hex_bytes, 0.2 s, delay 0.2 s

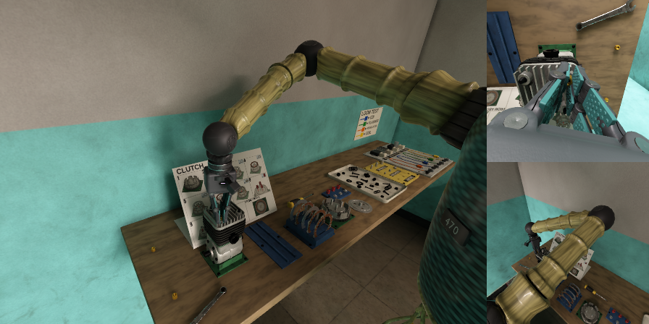R -51 419 549, 0 100 0, -95 0 -31, 8. Base. Camera 642, 2 41 91, 100 -4 0

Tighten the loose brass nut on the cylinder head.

8008018047FF800ACFD75800800800
